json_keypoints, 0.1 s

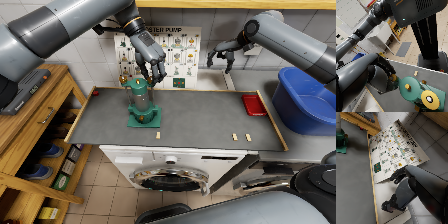R 624 -356 165, 0 -1 -100, 81 58 -1, 67, tips 16 5 124, 27 88 125, 6 89 125, -13 41 67. L 515 -43 238, -1 0 -100, 77 64 0, 20, tips 16 -28 124, 25 -65 125, 6 -63 124, -14 -43 56. Base. Head -12 52. Camera 125 -17 546, 61 -13 -78, -21 -98 0
{"right": {"points": [624.2, -355.5, 284.7, 588.1, -381.5, 165.0, 659.4, -330.8, 164.5], "thumb": [16.5, 4.6, 123.5], "index": [27.3, 88.5, 125.2], "middle": [5.6, 88.5, 124.7], "ring": [-13.1, 40.5, 66.8]}, "left": {"points": [516.5, -43.2, 358.1, 530.5, -29.9, 238.0, 500.1, -55.5, 238.2], "thumb": [16.5, -27.6, 123.7], "index": [25.1, -64.6, 124.6], "middle": [5.6, -63.0, 124.4], "ring": [-13.6, -42.8, 56.2]}, "base": [0.0, 0.0, 0.000], "head": [-0.210, 0.900]}

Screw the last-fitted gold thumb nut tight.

{"right": {"points": [623.8, -354.4, 285.3, 587.5, -380.8, 165.6, 659.2, -329.7, 165.0], "thumb": [16.6, 4.0, 123.5], "index": [27.7, 88.9, 125.2], "middle": [5.6, 88.7, 124.7], "ring": [-13.2, 40.3, 66.4]}, "left": {"points": [516.0, -41.6, 357.8, 531.7, -26.6, 237.8, 498.5, -54.8, 237.8], "thumb": [16.6, -25.5, 123.8], "index": [25.2, -67.5, 124.7], "middle": [5.6, -65.9, 124.6], "ring": [-13.4, -42.5, 56.4]}}
